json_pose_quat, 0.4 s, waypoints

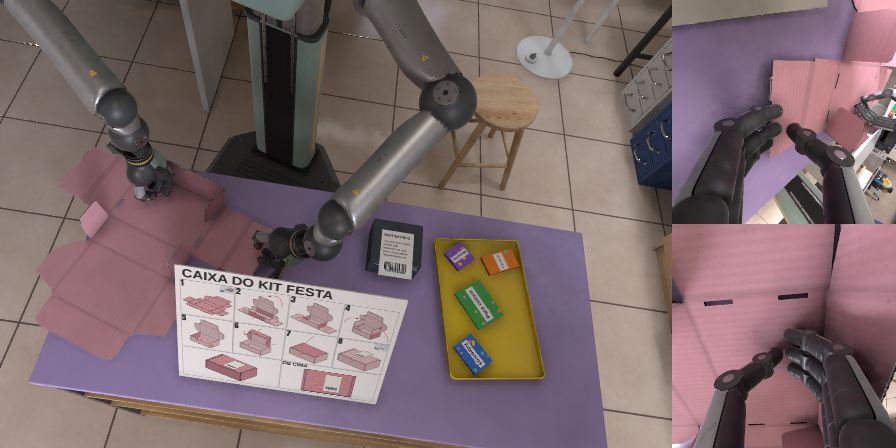R 502 -48 840, 1 0 -100, -100 2 -1, 2, tips 0 -10 144, 23 9 146, 0 9 146, -23 10 146. L 528 265 862, -2 -60 -80, -1 -80 60, 4, tips 0 12 145, 23 -11 147, 0 -10 147, -23 -20 150. Base. Camera 907 504 1899, -44 -10 -89, -41 91 10
{"right": {"position": [0.502, -0.048, 0.840], "rotation": [0.004, -0.700, 0.714, -0.004], "gripper": 0.002, "thumb": [0.000, -0.010, 0.144], "index": [0.023, 0.009, 0.146], "middle": [0.000, 0.009, 0.146], "ring": [-0.023, 0.010, 0.146]}, "left": {"position": [0.528, 0.265, 0.862], "rotation": [0.313, 0.950, -0.009, -0.006], "gripper": 0.004, "thumb": [0.000, 0.012, 0.145], "index": [0.023, -0.011, 0.147], "middle": [0.000, -0.010, 0.147], "ring": [-0.023, -0.020, 0.150]}, "base": [0.000, 0.000, 0.000]}

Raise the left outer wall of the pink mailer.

{"right": {"position": [0.501, -0.045, 0.831], "rotation": [0.005, -0.701, 0.714, 0.000], "gripper": 0.014, "thumb": [0.000, -0.017, 0.147], "index": [0.023, 0.014, 0.148], "middle": [0.000, 0.015, 0.148], "ring": [-0.023, 0.014, 0.148]}, "left": {"position": [0.528, 0.236, 0.893], "rotation": [0.319, 0.948, -0.009, -0.006], "thumb": [0.000, 0.013, 0.145], "index": [0.023, -0.010, 0.147], "ring": [-0.023, -0.001, 0.143]}}
